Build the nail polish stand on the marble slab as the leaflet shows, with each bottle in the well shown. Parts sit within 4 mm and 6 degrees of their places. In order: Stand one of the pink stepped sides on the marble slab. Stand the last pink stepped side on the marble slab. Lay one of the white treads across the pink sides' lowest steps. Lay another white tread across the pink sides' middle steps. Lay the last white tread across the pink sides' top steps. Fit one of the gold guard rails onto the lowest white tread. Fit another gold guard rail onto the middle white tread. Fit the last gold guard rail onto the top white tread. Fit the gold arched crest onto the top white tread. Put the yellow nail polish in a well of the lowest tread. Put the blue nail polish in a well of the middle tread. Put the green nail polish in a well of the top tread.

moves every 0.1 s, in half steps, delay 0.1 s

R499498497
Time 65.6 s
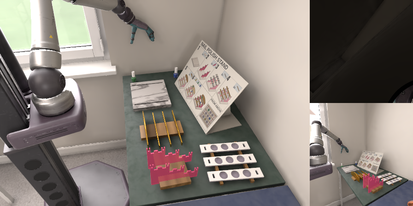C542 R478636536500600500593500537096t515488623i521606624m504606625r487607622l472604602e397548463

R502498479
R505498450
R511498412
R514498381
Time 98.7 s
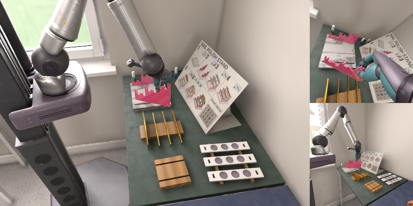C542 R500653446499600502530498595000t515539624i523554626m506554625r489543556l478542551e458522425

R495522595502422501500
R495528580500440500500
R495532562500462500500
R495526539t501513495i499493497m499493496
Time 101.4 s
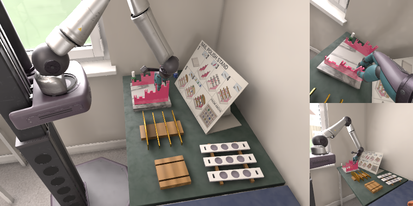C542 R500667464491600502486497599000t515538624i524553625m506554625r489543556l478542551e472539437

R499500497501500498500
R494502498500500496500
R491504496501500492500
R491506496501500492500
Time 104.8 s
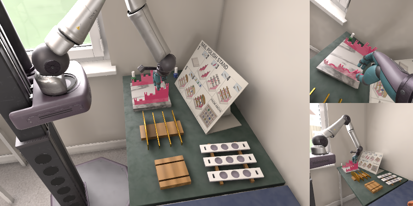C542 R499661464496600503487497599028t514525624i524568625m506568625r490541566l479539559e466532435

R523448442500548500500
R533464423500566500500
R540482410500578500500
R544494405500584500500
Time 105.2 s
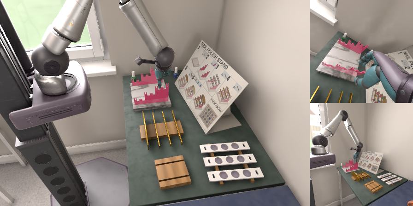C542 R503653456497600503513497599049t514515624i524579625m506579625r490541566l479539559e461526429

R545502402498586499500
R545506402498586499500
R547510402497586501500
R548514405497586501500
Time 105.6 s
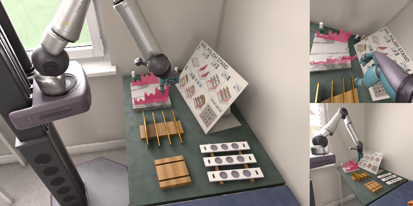C542 R509653443499600504551497586049t514515624i524579625m506579625r490541566l479539559e461524425

R550518406497586501500
R549520408498586499500
R548522409498586499500
R550522410498586499500e522526530
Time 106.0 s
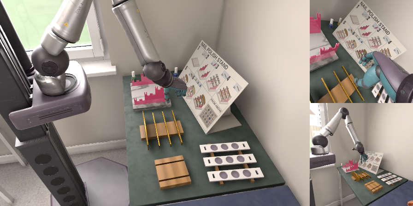C542 R517656428500600504585498553049t515515624i524579625m506579625r490541566l479539559e463525424

R551524413497586501500e524534542
R555526414497586501500
R557528415497586501500
R560530418498586499500
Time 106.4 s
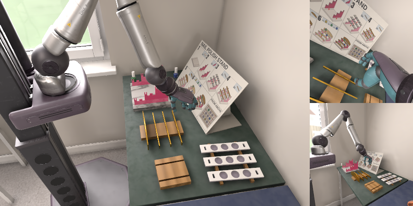C542 R527661412500600503600500503049t515515624i524579625m506579625r490541566l479539559e468531430

R562530419498586499500
R563532422498586499500
R565534427497584501500
R568538430497584501500
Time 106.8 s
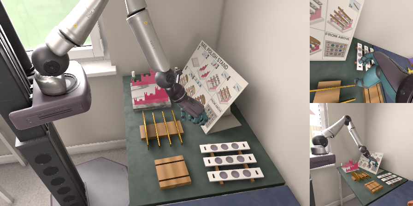C542 R535665401501600502593500463049t515515624i524579625m506579625r490541566l479539559e472538435

R572540436497586501500
R577542440497586501500
R582544450498586499500
R584546460498586499500e552628503
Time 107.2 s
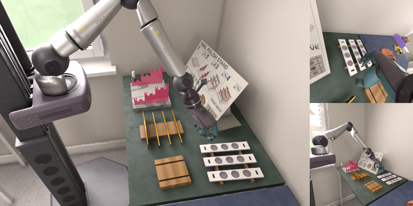C542 R548672389500600501561501421049t515515624i524579625m506579625r490541566l479539559e481557443

R587550476500584500500e553636486
R586550493499580502500e552642467
R577546511499562502500
R562538522499540502500
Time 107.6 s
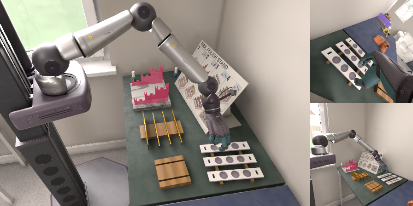C542 R562680385500600501520501402049t515515624i524579625m506579625r490541566l479539559e489579440

R541524522500522500500
R522512515
hold
hold
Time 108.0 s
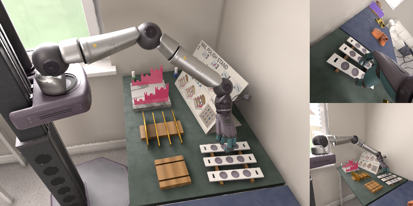C542 R569684388499600500507500400049t515515624i524579625m506579625r490541566l479539559e491587436

hold
hold
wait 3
R499516497
R499534497498500499500
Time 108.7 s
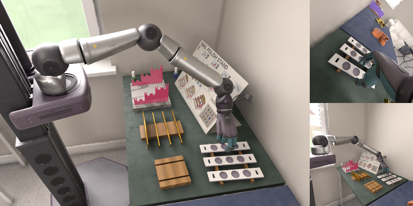C542 R569685388500600500507501400049t515515624i524579625m506579625r490541566l479539559e491587436

R497544497
R498540499
R498524499
R498512499
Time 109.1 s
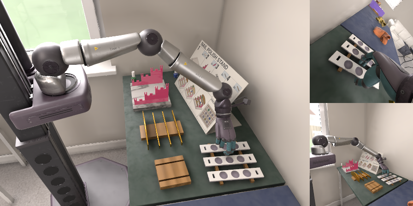C542 R569691388500600500507500400049t515515624i524579625m506579625r490541566l479539559e492593435

hold
Rt500506500i499495500m500496500
hold
Ri500495500m500496500
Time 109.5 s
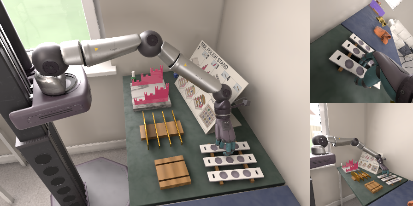C542 R569692388500600500507500400042t515519624i523576625m506576625r490541566l479539559e492593435

Rt500504500i500495500m500496500
Rt500504500i500495500m500496500
Rt500499500i500501500m500496500
Rt501503500i500499500m500499500
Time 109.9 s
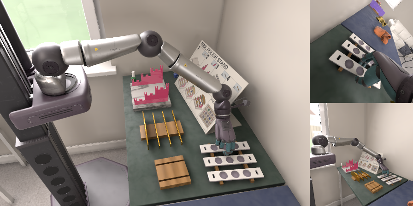C542 R569692388500600500507500400038t514520625i524573626m506573625r490541566l479539559e492593435

Rt501509498i500496499m500498499r500500498l500501498
Rt501515497i499493499m500496499r500500497l501500497
Rt501515497m500495499l501501497
Ri499492498m500493498r500500497l501501497
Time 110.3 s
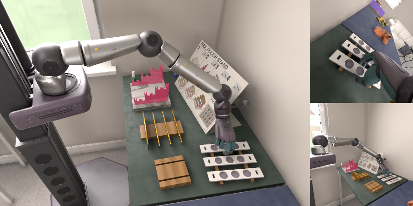C542 R569692388500600500507500400035t515522624i524573625m506573625r490541563l479539557e492593435

Rr500500497
Rl500500498
Rr500501497l500500498
hold
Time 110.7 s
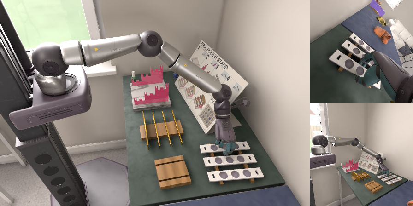C542 R569692388500600500507500400035t515522624i524572625m506572625r490541560l479540554e492593435

Rt501514497i499492499r500501497l500501498
hold
hold
R498492499r500501499l500501499
R498486499
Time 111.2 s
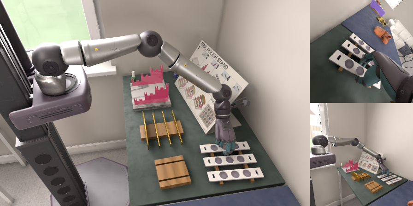C542 R569692388500600500507500400035t515522624i523572625m506572625r490542557l478541552e492593435

R498476499
R496466499
R480454492
R458444486
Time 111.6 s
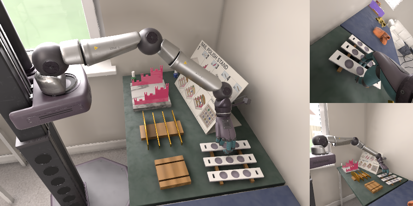C542 R569687388500600500507500400035t515522624i523572625m506572625r490543556l478542551e491589436

R428432491500492500500
R405424508500482500500
R388422529500468500500
R380428548500458500500
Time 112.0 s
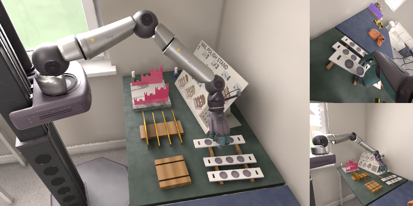C542 R557676388500600500514500401035t515522624i523572625m506572625r490543556l478542551e485572445

R377436561500452500500
R378442570499450502500
R382446576499450502500
R384450581499448502500
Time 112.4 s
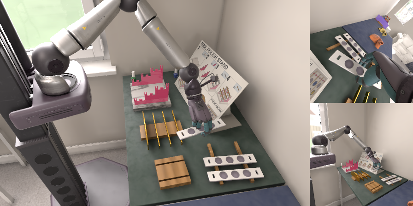C542 R538666398501600500540499408035t515522624i523572625m506572625r490543556l478542551e470553456

R387456587499448502500
R387460591499448502500
R388462594500448500500
R392464595502448501500
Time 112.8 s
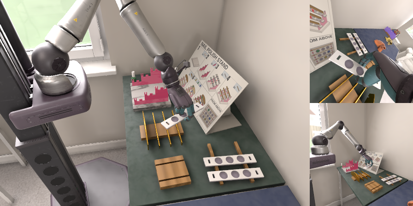C542 R521660413500600499564499423035t515522624i523572625m506572625r490543556l478542551e453541465

R393468598502448501500
R395472598501448503500
R396478601499448502500
R397480604500448500500
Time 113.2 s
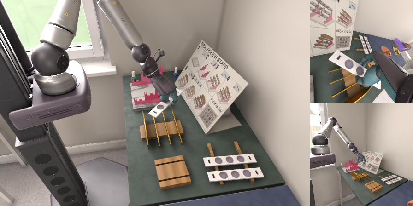C542 R504655429500600499583500445035t515522624i523572625m506572625r490543556l478542551e433534469

R400484607500450500500
R402488608500450500500
R403494610500448500500
R407500612499448502500
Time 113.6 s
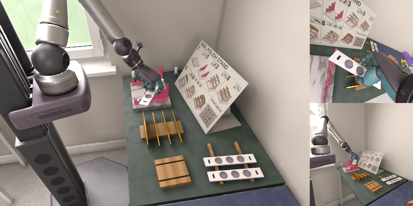C542 R489653446501600499595499470035t515522624i523572625m506572625r490543556l478542551e412532472

R410510615501448503500
R414520615501448503500
R422536616502448501500
R434552614500450500500e431554533
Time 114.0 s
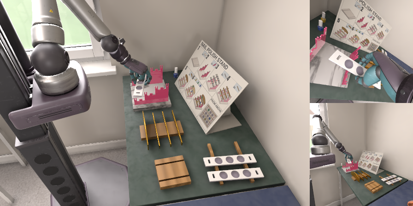C542 R475656464500600499600500498035t515522624i523572625m506572625r490543556l478542551e396533472

R456576601500464500500e453582555
R477594586
R499594558502490501500
R511580532
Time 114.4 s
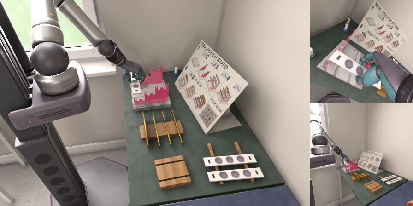C542 R470669479501600499599500514035t515522624i523572625m506572625r490543556l478542551e390547481

R512552513
R509528504
hold
R503504499
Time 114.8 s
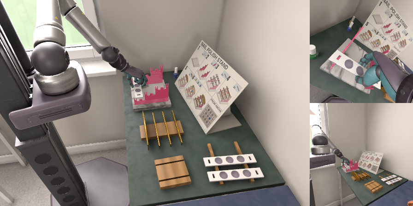C542 R471676481500600499599500515035t515522624i523572625m506572625r490543556l478542551e393554486

hold
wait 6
R500498496
hold
hold
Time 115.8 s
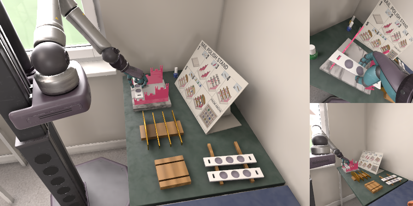C542 R472676481500600499599500515035t515522624i523572625m506572625r490543556l478542551e393554486

hold
hold
R503498497502502501500
R506500496504502501500
R512500496
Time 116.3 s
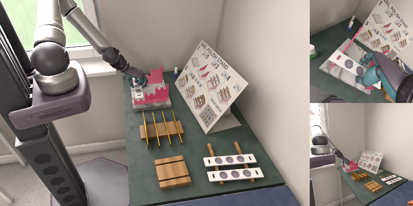C542 R472676481500600500599500514035t515522624i523572625m506572625r490543556l478542551e394554486

R513502499
R511502500
R507504498
R503508499
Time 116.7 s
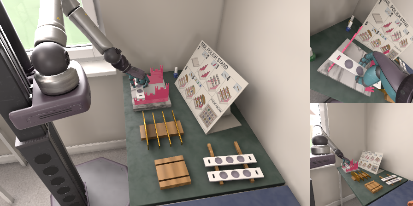C542 R474676481500600501599500514035t515522624i523572625m506572625r490543556l478542551e396554486

R501510498
R499512497
R499512497
R497512497
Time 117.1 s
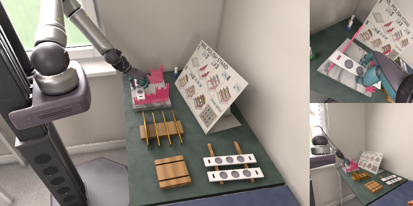C542 R474678481500600501599500514035t515522624i523572625m506572625r490543556l478542551e396556487

R497514497
R496516499
R496518499
R498518499
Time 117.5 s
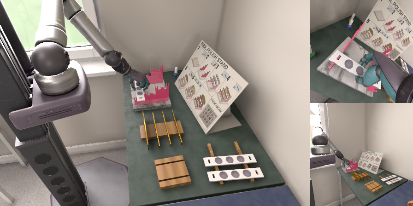C542 R474681481500600501599500514035t515522624i523572625m506572625r490543556l478542551e396558488

R499518497
R499512497
hold
hold
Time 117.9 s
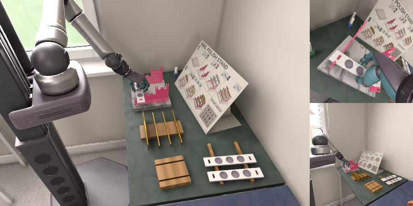C542 R473683481500600501599500514035t515522624i523572625m506572625r490543556l478542551e396562490

R499500497
Rt500514497i500493498
hold
Rt500511498i500495499m500495499
Rt500504500i500498500m500498500
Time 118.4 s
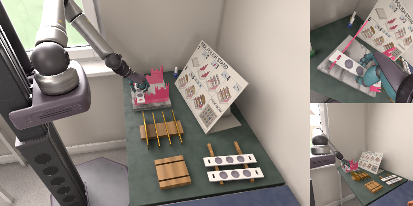C542 R473684481500600501599500514037t514521624i524573625m506573625r490543556l478542551e396562490

Rt500499500i499501500m500501500
Rt500497500i499503500m500503500
Rt500495500i499505500m500505500
Rt500494500i500506500m500506500r500499502l501498502
Rm500504500r500498506l500499503
Rr500500505l501498506
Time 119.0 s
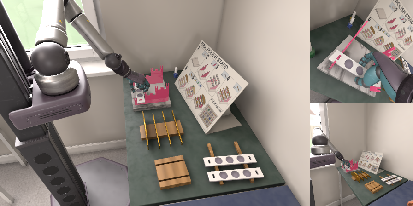C542 R473684481500600501599500514046t514516624i523578625m506578625r490542557l478541552e396562490

Rr500499503l500500504
Rt501500500r500500502l500500502
Rr500500502l500500502
Rr500500502
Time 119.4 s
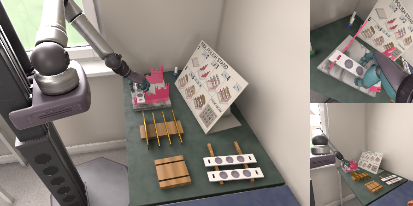C542 R473684481500600501599500514050t515514624i523580625m506580625r490541564l478540558e396562490

Rr500500502
Rr500500502l501500501
hold
Rr500499501
R499490497l500499501
R499478497
R499464497
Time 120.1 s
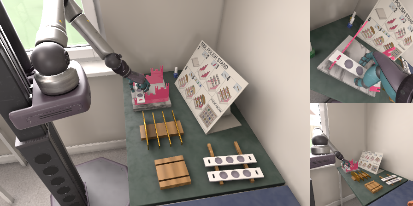C542 R473683481500600501599500514050t515514624i523580625m506580625r490540566l479539560e396562490

R498452495
R492440482500506500500
R489430461500512500500
R500424429500526500500
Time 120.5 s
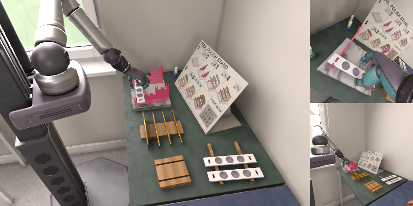C542 R473674479500600501599500512050t515514624i523580625m506580625r490540566l479539560e395552485

R517424401500536500500
R542436383500544500500
R562450376500548500500
R579466374500548500500
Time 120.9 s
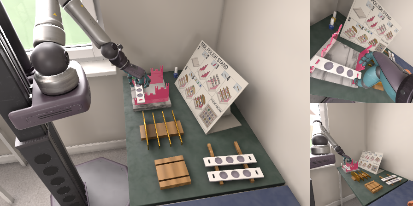C542 R476664465500600501600500494050t515514624i523580625m506580625r490540566l479539560e398543480

R589478376500548500500
R596488376500548500500
R599494380500550500500
R602500383500550500500
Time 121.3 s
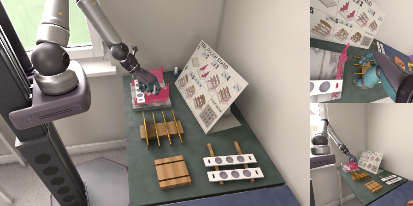C542 R490661446500600501595500468050t515514624i523580625m506580625r490540566l479539560e415538477

R604506384498548499500
R605510386498548499500
R607512387498548499500
R608514390500550500500
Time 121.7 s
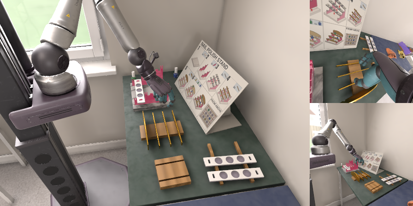C542 R509662427500600500581500441050t515514624i523580625m506580625r490540566l479539560e441540471

R608516390500550500500e621532444
R609520392500548500500e617538438
R609522392500548500500
R611526393500548500500
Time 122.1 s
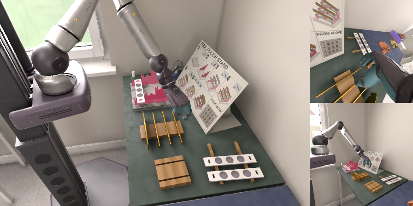C542 R524665412500600501565501424050t515514624i523580625m506580625r490540566l479539560e456544464

R611526393500548500500
R610530395500548500500
R609532397498548499500
R609536399499550497500
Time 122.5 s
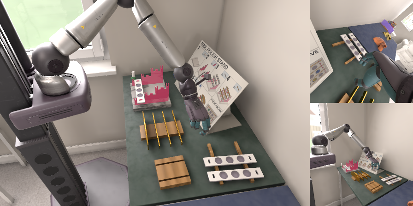C542 R542669396499600501543501410050t515514624i523580625m506580625r490540566l479539560e473553453

R610540401499548497500
R609544403501548498500
R605548408500544500500
R585550426500532500500
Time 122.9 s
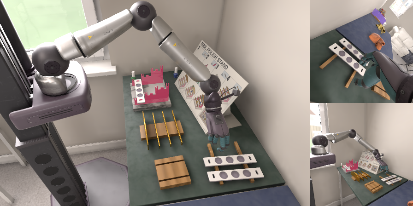C542 R562677378500600500514500401050t515514624i523580625m506580625r490540566l479539560e489574436

R560548446
R536534469501508498500
R519518484
hold
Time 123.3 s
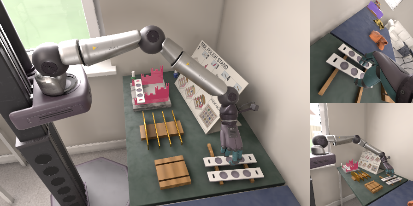C542 R569683371499600500506500400050t515514624i523580625m506580625r490540566l479539560e493586427

hold
hold
R498500499
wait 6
R496498500
hold
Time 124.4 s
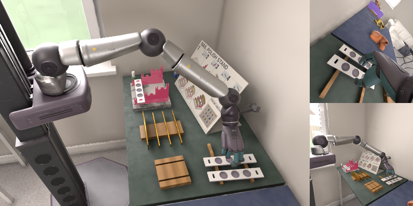C542 R570684371500600500506500400050t515514624i523580625m506580625r490540566l479539560e494587426

hold
hold
hold
R499518504
R500536506
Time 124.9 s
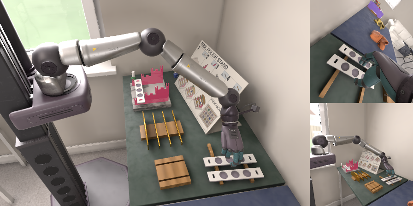C542 R570684371500600500506500400050t515514624i523580625m506580625r490540566l479539560e494587426

R499546504500498500500
R497542501
R498526499
hold
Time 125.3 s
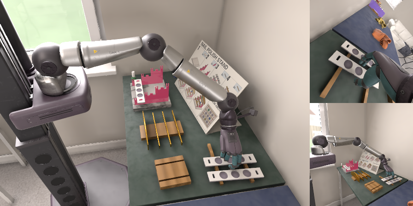C542 R570690372500600500507500400050t515514624i523580625m506580625r490540566l479539560e494592425

hold
Rt500505500i500495500m500495500
hold
Rt500505500i500495500m500495500
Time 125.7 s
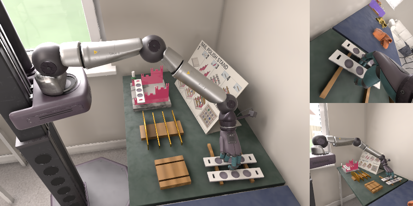C542 R570691372500600500507500400043t515517624i523576625m506576625r490540566l479539560e494593425

Rt500504500i500495500m500495500
Rt500504500i500495500m500495500
Rt500499500i500495500m500498500
Rt500503500i500499500
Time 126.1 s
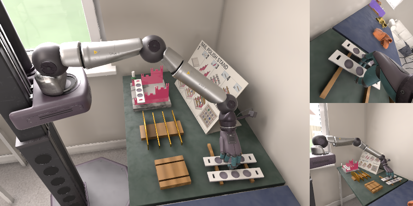C542 R570691372500600500507500400038t515519625i524571626m506572625r490540566l479539560e494593425

Rt500510498i500498499m500497499r500501498l500501498
Rt501516497i500496499m500495498r500500497l501500497
Rt501515497i499494499m500494498r500500497l501500497
Rt501515497i499492499m500492498r500500497l501501497
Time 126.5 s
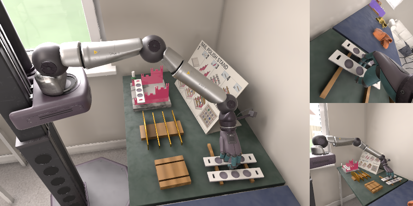C542 R570692372500600500507500400035t515521624i524572625m507572625r490540564l479539558e494593425

Rt501514497r500500497l501500497
Rr500500497l500500498
Rr500500497l500500498
hold
